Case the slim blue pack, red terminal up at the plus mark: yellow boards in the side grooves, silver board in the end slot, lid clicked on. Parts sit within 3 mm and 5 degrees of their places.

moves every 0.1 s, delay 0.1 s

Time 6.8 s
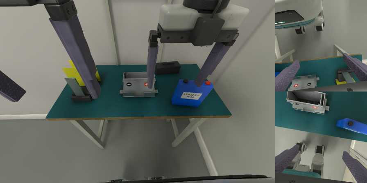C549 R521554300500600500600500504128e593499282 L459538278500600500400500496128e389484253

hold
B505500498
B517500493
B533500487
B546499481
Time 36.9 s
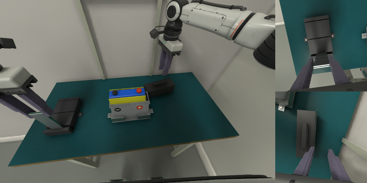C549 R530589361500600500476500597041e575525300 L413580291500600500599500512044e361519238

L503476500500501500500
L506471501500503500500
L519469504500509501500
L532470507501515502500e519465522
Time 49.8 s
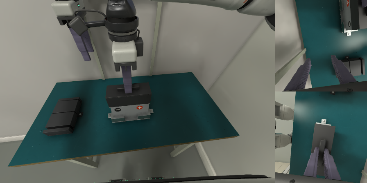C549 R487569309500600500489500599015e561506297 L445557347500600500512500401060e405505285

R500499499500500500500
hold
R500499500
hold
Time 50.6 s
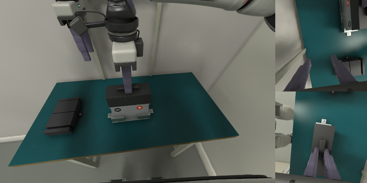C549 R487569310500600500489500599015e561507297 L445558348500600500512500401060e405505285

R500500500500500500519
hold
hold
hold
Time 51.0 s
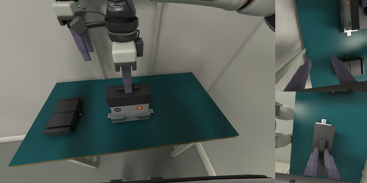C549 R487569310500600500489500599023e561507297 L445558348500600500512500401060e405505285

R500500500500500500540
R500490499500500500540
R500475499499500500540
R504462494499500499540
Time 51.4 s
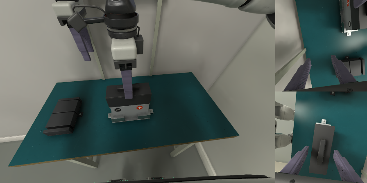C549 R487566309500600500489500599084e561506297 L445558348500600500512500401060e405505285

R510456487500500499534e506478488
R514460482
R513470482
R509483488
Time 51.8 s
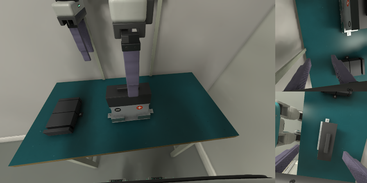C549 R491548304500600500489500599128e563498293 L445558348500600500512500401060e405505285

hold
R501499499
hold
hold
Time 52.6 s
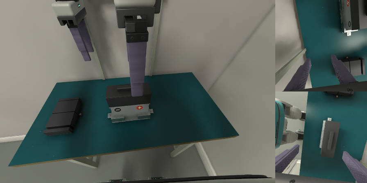C549 R493545301500600499489501599128e565496291 L445558348500600500512500401060e405505285

hold
hold
hold
hold
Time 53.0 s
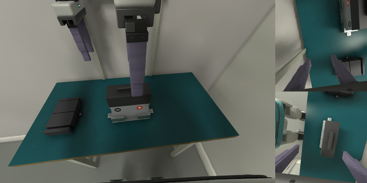C549 R493545301500600499489501599128e565496291 L445558348500600500512500401060e405505285

done
